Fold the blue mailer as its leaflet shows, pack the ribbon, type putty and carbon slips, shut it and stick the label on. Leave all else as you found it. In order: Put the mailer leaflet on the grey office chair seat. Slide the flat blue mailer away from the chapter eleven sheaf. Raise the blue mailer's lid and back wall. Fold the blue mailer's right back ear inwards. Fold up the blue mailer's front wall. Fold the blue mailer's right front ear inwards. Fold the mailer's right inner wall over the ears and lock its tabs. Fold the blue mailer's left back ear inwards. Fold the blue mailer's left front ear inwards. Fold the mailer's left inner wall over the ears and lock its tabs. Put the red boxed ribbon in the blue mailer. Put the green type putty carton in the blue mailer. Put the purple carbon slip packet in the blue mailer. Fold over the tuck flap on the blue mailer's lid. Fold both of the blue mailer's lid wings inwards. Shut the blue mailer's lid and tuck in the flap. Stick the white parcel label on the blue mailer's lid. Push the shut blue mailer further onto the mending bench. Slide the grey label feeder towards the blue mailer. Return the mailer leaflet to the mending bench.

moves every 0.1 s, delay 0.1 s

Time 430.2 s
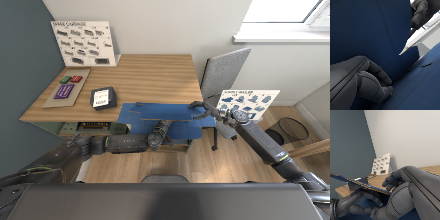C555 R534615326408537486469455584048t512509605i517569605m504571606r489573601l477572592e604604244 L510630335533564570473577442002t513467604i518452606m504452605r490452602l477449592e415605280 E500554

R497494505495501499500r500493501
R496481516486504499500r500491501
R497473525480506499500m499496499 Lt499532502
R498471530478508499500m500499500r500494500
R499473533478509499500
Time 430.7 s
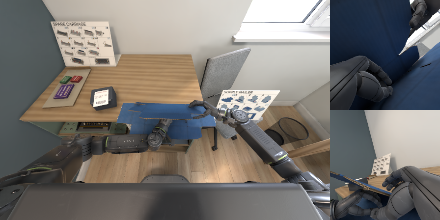C555 R533610330408536484472466590048t512509605i517569605m503569605r490567603l477572592e608598250 L510630336533564570473577442003t513467603i518452606m504452605r490451602l477449592e415605281 E500554

R499476533478509499500r500499500
R499481533479509499500r500501500
R499486533479510500500r500502500e507472530 Lt498532503
R499490532480511500500r500502500 Lt498533503
R500492531480511501500r500502500
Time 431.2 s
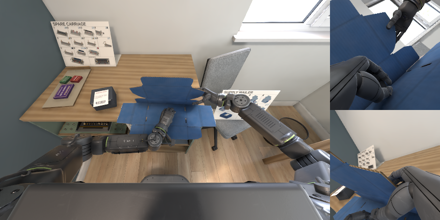C555 R533602345406531485484497599048t512509605i517569605m504570605r490568602l477572592e612586263 L510630335533564570473577442003t513467603i518452606m504452605r490451602l477449592e415604280 E500554

R500495530480511501500r500502500 Lt498533502
R501498530480511501500
R501500529480511501500 Lt498533501
R502502529480512501500 Lt498532501
R505505528480512501500 Lt498531501
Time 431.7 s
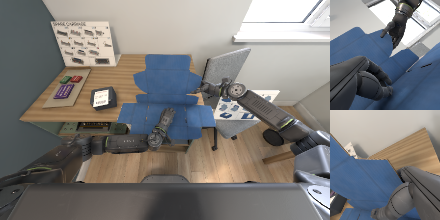C555 R533600358404526492499527596048t512509605i517569605m504570605r490570602l477572592e610580274 L510630335533564570473577442003t513467604i518452606m504452605r490451602l477449592e415605280 E500554

R509507527481512502500 Lt498531502
R518510527481512502500
R528512526481511502500
R541513521484510502500
R549511515488508501500 Lt498532503
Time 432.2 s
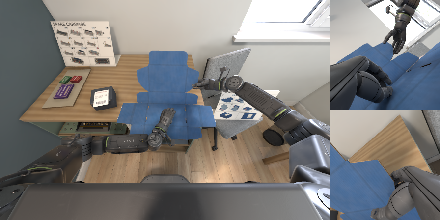C555 R541604370402522501513554583048t512509605i517570605m504570605r490570602l477572592e607578280 L510630335533564570473577442003t513467603i518452606m504452605r490451602l477449592e416605280 E500554

R538507508493505500500
R520503503497502500500
Lt498532502
hold
hold
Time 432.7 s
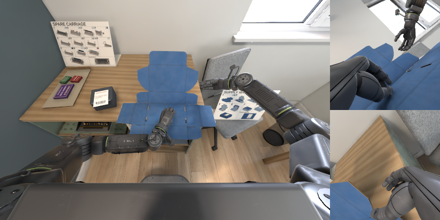C555 R553607373402521505517561578048t512509605i517570605m504570605r490570602l477572592e608577279 L510630335533564570473577442003t513467603i518452606m504452605r490451602l477449592e415605280 E500554

Lt498533502
hold
R499500500
R499500501
Lt497534502
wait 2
R502505498505496495500t500501500i500497500m500497500r500497500l500498500e500499501
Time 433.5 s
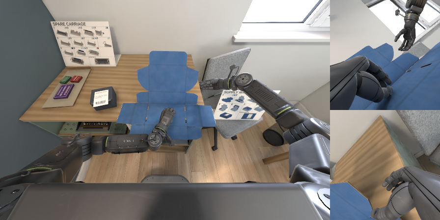C555 R553607374402521505517561578048t512509605i517570605m504570605r490570602l477572592e608577279 L510630335533564570473577442003t513467603i518452606m504452605r490451602l477449592e415605280 E500554

R505510497510492491500t500504500i500495500m500495500r500495500l500496500e500501500
R507515496513489488500i500495500m500495500r500495500
R507516497514488487500t500504500i500495500m500495500r500495500l500496500 Lt498533502
R506517498515488486500t500504500i500495500m500495500r500495500l500496500
R504518498515488486500t500504500i500495500m500495500r500495500
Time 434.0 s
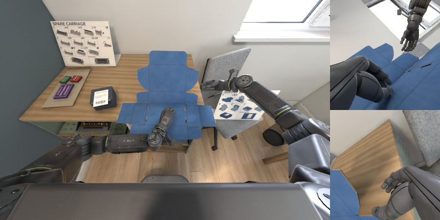C555 R556613372407536496513543589036t513514605i517562605m504562605r490563602l477566592e607579279 L510629335533564570473577442003t513467603i518452606m504452605r490451602l477449592e415604280 E500554

R503518499515488486500t500505500i500495500m500495500r500495500l500496500
R501518500515488487500t500506500i500495500m500495500r500495500l500496500
R498518501514488487500t500506500i500495500m500495500r500495500l500496500
R496518502514488487500t500506499i500495500m500495500r500494500l500496500
R494517503515489486500t500506499i500495500m500495500r500494500l500496500
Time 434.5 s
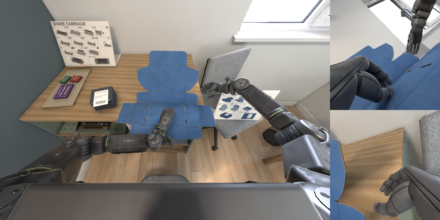C555 R556622372418556490502521598020t513522605i517555605m504555605r490555602l477560592e604582281 L510629335533564570473577442003t513467603i518452606m504452605r490451602l477449592e415604280 E500554

R492517504515488486500t500505500i500495500m500495500r500494500l500496500
R490517504515488486500i500495500m500495500r500494500l500495500
R486515505514489488500t500504500i500495500m500495500r500494500l500495500
R472509503510493491500t500505500i500495500m500495500r500494500l500494500
R459503498t500505500i500494500m500494500r500497500l500494500
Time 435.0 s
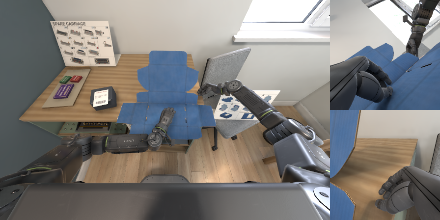C555 R553628375432573492489500599006t513529605i517547606m504547606r490543601l476551591e600585283 L510629335533564570473577442003t513467603i518452606m504452605r490451602l477449592e415604281 E500554

R460496485t500505500i500494500m500495500l501496500e504496498
R469491471498498502500t500505500l506497501 Lt500532502
R490482466t500505500l501497500 Lt501532502
R498477463t501511496i500494498m500497498
R494478463t501511496
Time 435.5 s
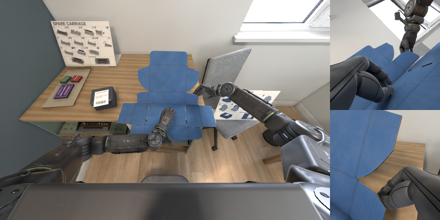C555 R544624365433574492487499599000t512535605i518542605m504542605r490543602l476544591e607581278 L510630335533564570473577442003t514467603i518452606m504452605r490451602l477449592e416605280 E500554

R485480465t500503499i500498500m500499500 Lt497532503
R475485469t501503499i499498499m500499500
R467490474m500499500 Lt498531503
R463498482t501505498i499496498m500497499r500496500l500499500 Lt498531502
R460505489t502515494i499493497m500497498r500499500l501500500
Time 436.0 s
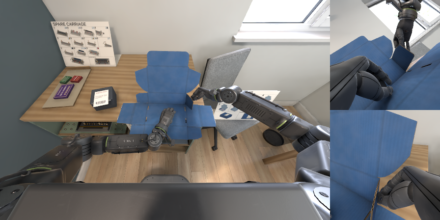C555 R534618353433573492487500599000t512534605i517541605m503541605r490542602l476544591e611578274 L510630335533564570473577442003t513467604i518452606m504452605r490451602l477449592e415605280 E500554

R460511499t504527486i499487494m501494496 Lt498532501
R462514507t506534480i499484491m501492495r500502500e478515519
R474511508t508536476i499482489m501491494
R488505504t508535476i498479488m500490494
R504494497i498481489 Lt498533503
